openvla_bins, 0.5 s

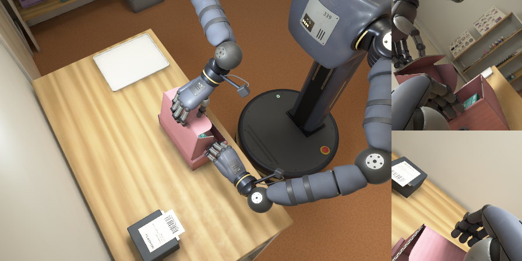R -12 -37 1037, -10 53 84, -83 42 -36, 38, tips 15 21 124, 21 74 126, 4 74 125, -13 75 122, -27 77 109. L 75 72 1140, -39 -14 91, 41 85 32, 21, tips 15 -29 124, 21 -65 125, 4 -64 125, -12 -65 122, -27 -67 110. Base. Camera 1891, -1 -47 -88

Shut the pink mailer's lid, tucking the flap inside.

140 137 161 127 127 129 106 128 128 128 128 128 128 128 128 128 128 127 128 128 128 128 128 128 128 128 128 128 14 128 128 128 128 128 128 128 128 128 128 128 128 128 128 128 128 128 128
